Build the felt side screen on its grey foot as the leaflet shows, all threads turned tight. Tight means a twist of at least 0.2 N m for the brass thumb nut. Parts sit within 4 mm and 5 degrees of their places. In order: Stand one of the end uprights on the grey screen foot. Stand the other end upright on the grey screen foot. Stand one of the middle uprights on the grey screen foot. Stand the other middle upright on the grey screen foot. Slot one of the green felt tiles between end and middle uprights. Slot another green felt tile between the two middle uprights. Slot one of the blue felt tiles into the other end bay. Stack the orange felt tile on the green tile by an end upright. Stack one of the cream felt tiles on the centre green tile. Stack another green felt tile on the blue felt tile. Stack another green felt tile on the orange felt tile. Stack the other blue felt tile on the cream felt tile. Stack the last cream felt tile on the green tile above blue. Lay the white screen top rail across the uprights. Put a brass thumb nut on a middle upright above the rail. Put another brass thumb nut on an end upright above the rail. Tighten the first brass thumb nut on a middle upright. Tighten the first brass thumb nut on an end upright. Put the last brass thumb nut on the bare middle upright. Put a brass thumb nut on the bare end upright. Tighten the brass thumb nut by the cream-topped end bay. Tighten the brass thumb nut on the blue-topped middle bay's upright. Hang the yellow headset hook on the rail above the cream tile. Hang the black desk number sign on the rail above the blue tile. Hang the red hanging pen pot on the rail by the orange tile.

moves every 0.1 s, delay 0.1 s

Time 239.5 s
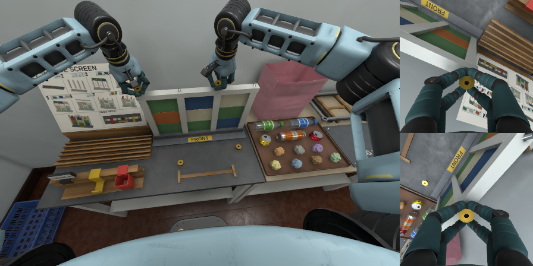C554 R517580365498598521433483572001t519492630i519509630m481508631r481492630e579534306 L443580356497598521419510443000t519509630i519492630m481492630r481509630e401539281 E494555

R500499502477519500500i501497499m501499499r501502499 L501499502478484496500
R500500499484513499500t499501500i501498500m501499500r501501500 L501500500485488497500
R500502498t499500500i501499500m501500500r501501500 L501502498
R500503497i501499500m501500500r501501500 L500503497
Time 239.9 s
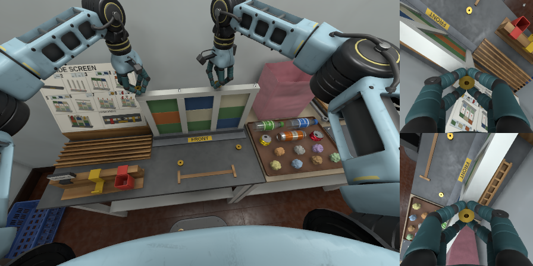C554 R517580365500600500446500584001t519492630i519509631m481508631r481492631e569535308 L443580356500600501429501430000t519509630i519492630m481492630r481509630e410538286 E494555

R500504497i501499499m501500500r501500500 L500503497
Rm500501500 L500503498
Ri501500500
R501500499
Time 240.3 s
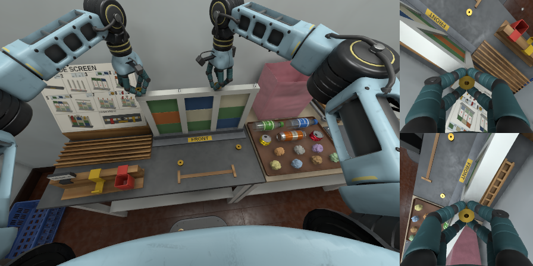C554 R517582365500600500446500584002t518492630i519509631m481509631r481492631e568535308 L443581356500600501429500430000t519509630i519493630m481492630r481509630e410539287 E494555

hold
Ri500499500m500499500
hold
R500500499500513500500t500503499i501494498m500494498r500505498 L500500499499514500500t500496499i500506498m500506498r500494498
R500500499500537500500t500505498i501491496m500492496r500508496 L500500499499537501500t500496498i500506497m500507497r500493497
R500501499500559500500m500491496 L501500498500559501500t500496498i500507497
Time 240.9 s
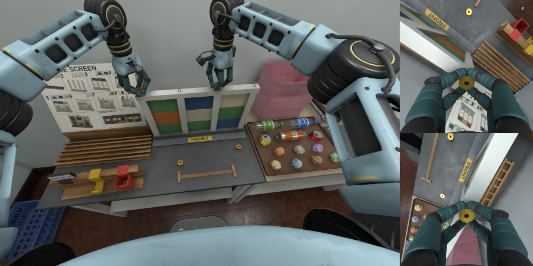C554 R517582365500600500452500588000t518492630i519508631m481508631r481493630e568535308 L443582356500600500424500436000t519508630i519493630m481494630r481508630e410539287 E494555

R500501498500571500500t500505498 L501501498500571500500t500496498r500493497
R500501498500576500500 L500501498500576500500
R500501498501577500500r500506498 L500501499500578500500
R500501499501578500500e498496499 L500501499500578500500
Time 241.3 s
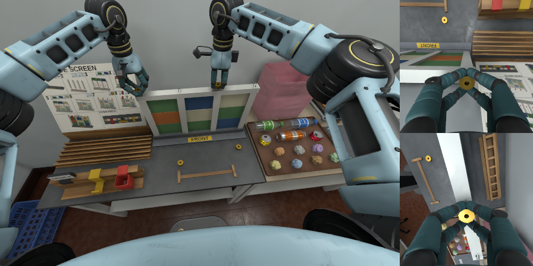C554 R517582365501600500529500596000t519493630i519507630m481507630r481494630e568535308 L443582356500600500400500509000t519507629i519493629m481494629r481508629e410540287 E494555

R501501499501578500500 L500501499500578501500
R501501499500578501500 L500501499500578501500
R500501499500578501500 L500501499500579501500
R500501499500578500500 L501501499500579501500
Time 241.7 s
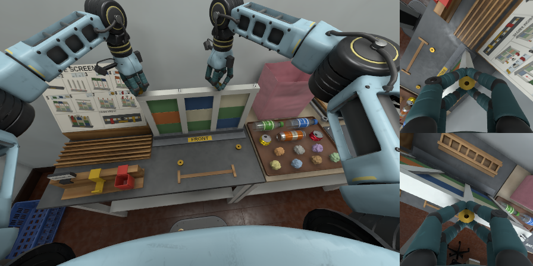C554 R517582365500600500593500538000t519493630i519507630m481507630r481494630e568534308 L443582356500600501444499583000t519507629i519493629m481494629r481508629e410540287 E494555

R500501499500578500500 L501501499500579500500
R500501499500577500500 L500501499499578500500
R500501499500577500500 L500501499499578500500
R501500499500578500500 L501500499500578501500
